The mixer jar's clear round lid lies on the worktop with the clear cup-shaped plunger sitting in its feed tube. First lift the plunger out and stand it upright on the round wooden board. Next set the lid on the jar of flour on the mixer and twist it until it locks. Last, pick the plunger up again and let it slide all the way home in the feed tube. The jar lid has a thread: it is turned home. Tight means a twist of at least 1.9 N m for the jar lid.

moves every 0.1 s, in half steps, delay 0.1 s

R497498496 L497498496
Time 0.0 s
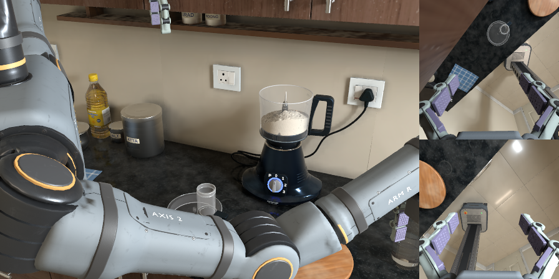C526 R584627387500600500533500406106e511598361 L463557528500600500533500406106e390521499

L502504492501498498500
L505512487502494496500
L515526474504486493500
L525542463505478489500
L532556455505474485500
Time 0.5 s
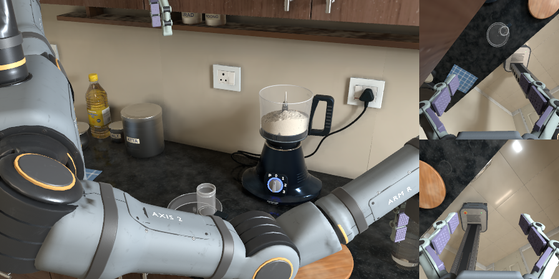C526 R584627387500600500533500406106e511598362 L465560526502600501537500407106e389524501

L536562451508472484500
L533556454508474484500
L526546462506478488500
L516530472505484491500
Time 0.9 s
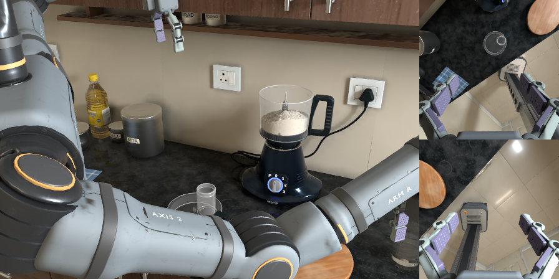C526 R584627387500600500533500406106e511598362 L471569520509599506551501414106e387535506

hold
hold
hold
hold
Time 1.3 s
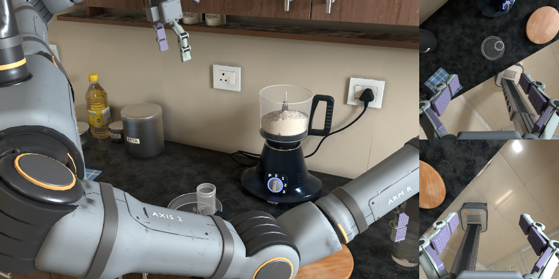C526 R584627387500600500533500406106e511598362 L473572517511599508555501417106e388539508

hold
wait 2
L494498495
hold
hold
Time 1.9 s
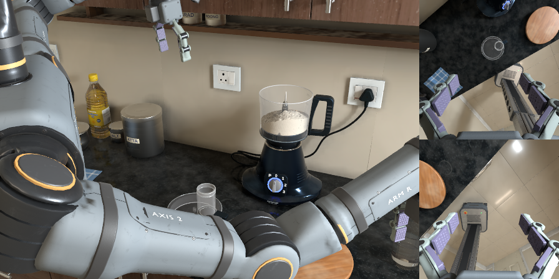C526 R584627387500600500533500406106e511598362 L472572517512599508555500417106e388539508

L494498495
hold
L496498495
hold
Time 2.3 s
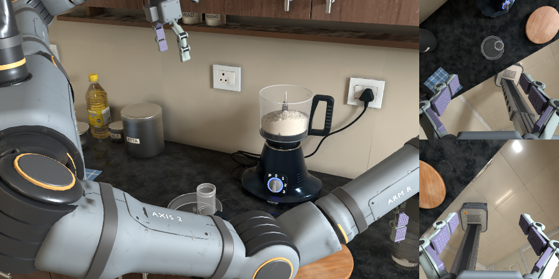C526 R584627387500600500533500406106e511598362 L472572517512599508555500417106e388540508

hold
L497502496
L504512502
L512530506503500499500
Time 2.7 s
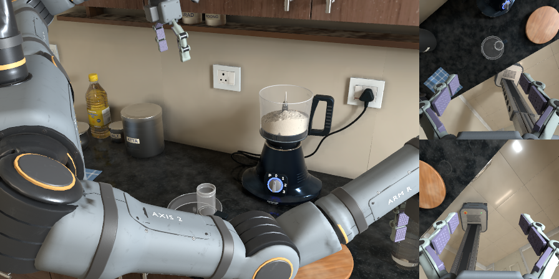C526 R584627387500600500533500406106e511598362 L473572517512599508555500417106e388540508

L524554514504498497500
L536578518507496495500
L548604520508496493500
L555626519510494489500
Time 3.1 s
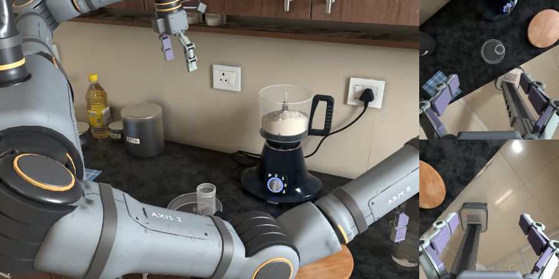C526 R584627387500600500533500406106e511598362 L478583520513599511556502417106e391546511

L560644515511494488500
L560660506512492481500e529624517
L560672497514492478500e521638508
L556678486514492473500
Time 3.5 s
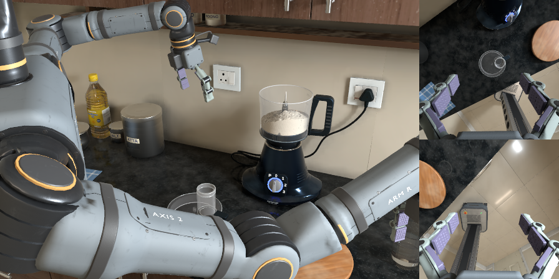C526 R584627387500600500533500406106e511598362 L488608523520597517559502420106e395563515

L548676475513492471500
L538670465513490466500
L526658457515490463500
L515640454517490462500
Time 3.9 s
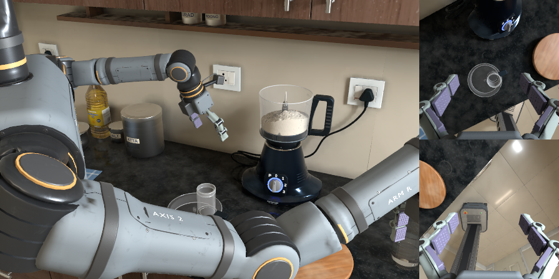C526 R584627387500600500533500406106e511598361 L496636519534591525563497423106e394586510

L501620453521490463500
L488600453523492464500
L476582454524492465500
L465562453525492468500
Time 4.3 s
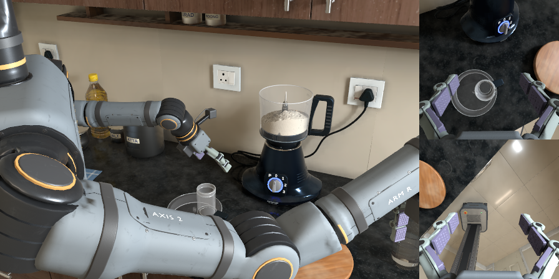C526 R584627387500600500533500406106e511598362 L496654512549579536566493425106e386605497

L457546456526492471500
L452530458526492475500
L448520460526494480500
L448510465525494481500
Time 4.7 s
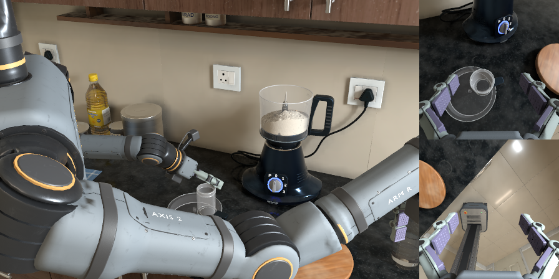C526 R584627387500600500533500406106e511597362 L489660505558565548568493427106e374615479

L449502467523496485500
L452496471522496489500
L457494474518496491500
L465492480514498494500
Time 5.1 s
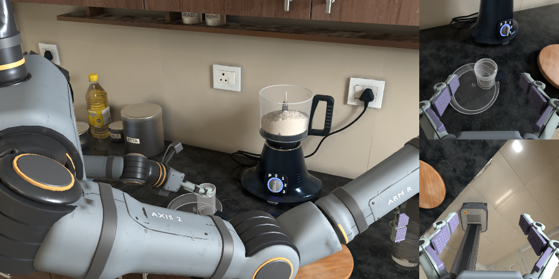C526 R584627387500600500533500406106e511597362 L481661501561555557569497428106e366616465

L472494484512498495500
L480494490
L488496494505500498500
hold
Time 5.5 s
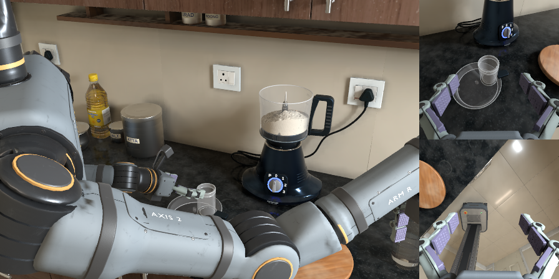C526 R584627387500600500533500406106e511597362 L478660499562550560570499428106e363615459

L496498498
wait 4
L500498500
hold
hold
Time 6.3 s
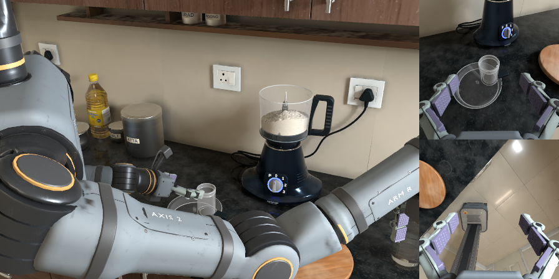C526 R584627387500600500533500406106e511597362 L478660499562550560570500428106e363615458

hold
L507502508500500500478
L518508518
L529518531
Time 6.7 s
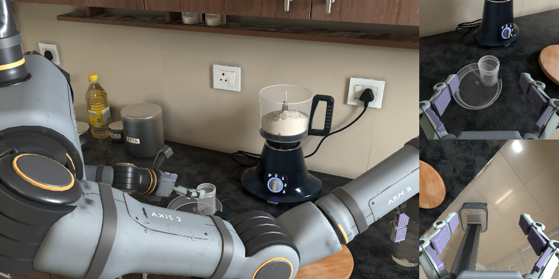C526 R584627387500600500533500406106e511597362 L479660500562550560570500428102e364616459

L537524537
L540528541
L542530541
L537526537
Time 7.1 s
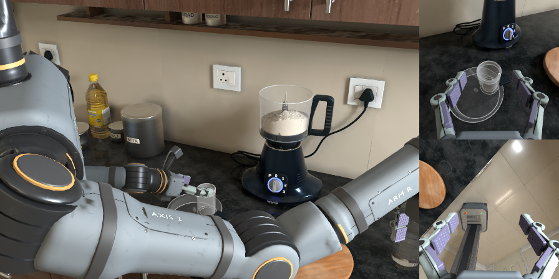C526 R584627387500600500533500406106e511597362 L485665506562550560570500428084e370621462

L532522530
L520512519
hold
hold
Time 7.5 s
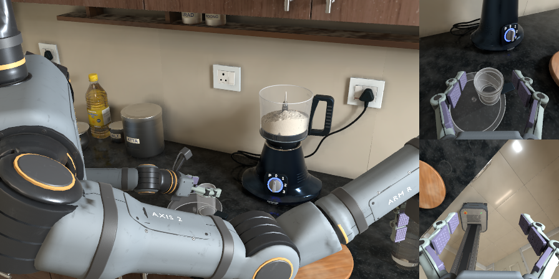C526 R584627387500600500533500406106e511598362 L490668510562550560570500428084e375624462

L498498499500500500465
hold
hold
hold
hold
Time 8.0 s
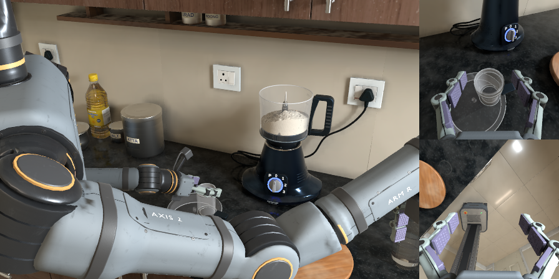C526 R584627387500600500533500406106e511597362 L490668510562550560570500428074e375624463

hold
hold
hold
L498498499500500500492
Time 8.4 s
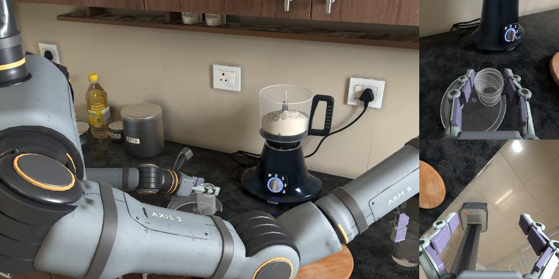C526 R584627387500600500533500406106e511597362 L490668510562550560570500428055e375624463

hold
hold
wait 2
L499478497
L499456497
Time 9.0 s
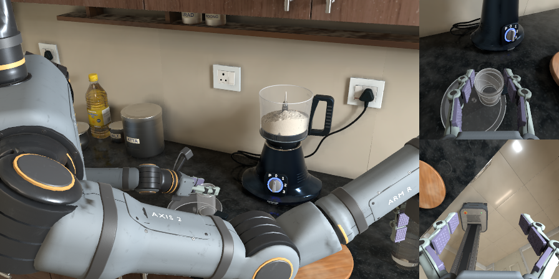C526 R584627387500600500533500406106e511597362 L490668511562550560570500428055e375624463

L498424499
L498404499
L498400499
L502408496
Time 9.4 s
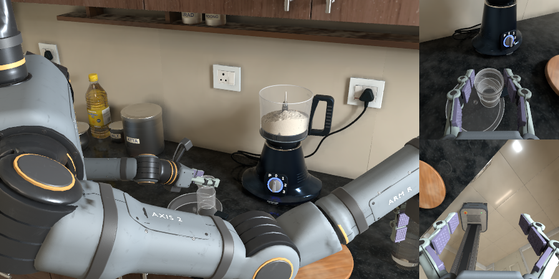C526 R584627387500600500533500406106e511597362 L490657510562551560569500428055e373617475

L518430491503502499500
L539452484503506499500
L573470472500514500500
L600482457500520500500
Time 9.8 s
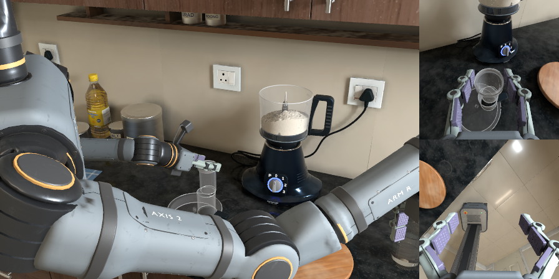C526 R584627387500600500533500406106e511597362 L493647510563550559568500427055e377618477

L622490445500528500500
L631496436501534498500
L632504430501540498500
L628514426499544497500
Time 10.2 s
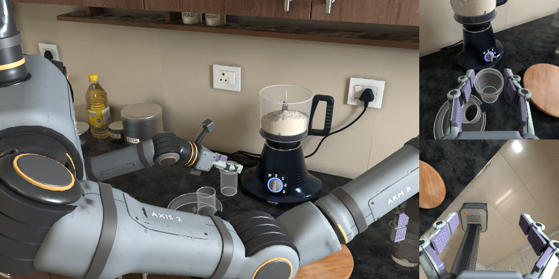C526 R584627387500600500533500406106e511598362 L512646502570551550558501418055e395634456

L620524419499546497500
L613534414498548499500
L610542412498548499500
L605550412500546500500
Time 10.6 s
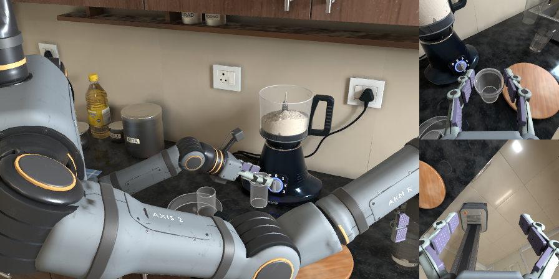C526 R584627387500600500533500406106e511598362 L531650490580550532537500407055e411637446

L602558419501540498500
L592566425500534500500
L568566445498524499500
L542562465
